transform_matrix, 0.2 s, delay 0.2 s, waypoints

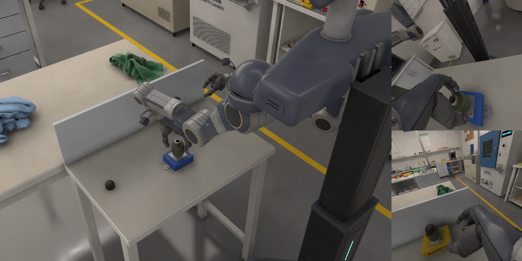R 604 -105 174, 42 58 -70, 81 -59 0, 29, tips 15 16 124, 15 77 125, 7 44 74, -10 40 66, -22 39 59. L 495 130 84, 0 0 -100, 79 61 0, 56, tips 18 -11 124, 23 -82 125, 6 -81 125, -10 -42 57, -22 -41 53. Base. Camera -431 804 1119, 59 -49 -64, -64 -77 0
right matrix: 0.409 0.809 0.422 0.604 0.563 -0.587 0.582 -0.105 0.718 0.000 -0.696 0.174; gripper: 0.029; thumb: 0.015 0.016 0.124; index: 0.015 0.077 0.125; middle: 0.007 0.044 0.074; ring: -0.010 0.040 0.066; little: -0.022 0.039 0.059
left matrix: -0.612 0.791 0.001 0.495 0.791 0.612 -0.003 0.130 -0.003 -0.001 -1.000 0.084; gripper: 0.056; thumb: 0.018 -0.011 0.124; index: 0.023 -0.082 0.125; middle: 0.006 -0.081 0.125; ring: -0.010 -0.042 0.057; little: -0.022 -0.041 0.053
base: 0.000 0.000 0.000

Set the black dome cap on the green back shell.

right matrix: 0.407 0.812 0.419 0.604 0.564 -0.584 0.584 -0.105 0.719 -0.001 -0.695 0.173; gripper: 0.028; ring: -0.010 0.039 0.065; little: -0.021 0.039 0.058
left matrix: -0.981 0.196 0.000 0.495 0.196 0.981 0.000 0.130 0.000 0.000 -1.000 0.086; gripper: 0.064; thumb: 0.016 -0.007 0.124; index: 0.023 -0.085 0.125; middle: 0.006 -0.086 0.125; ring: -0.010 -0.042 0.064; little: -0.021 -0.039 0.057
base: 0.000 0.000 -0.001
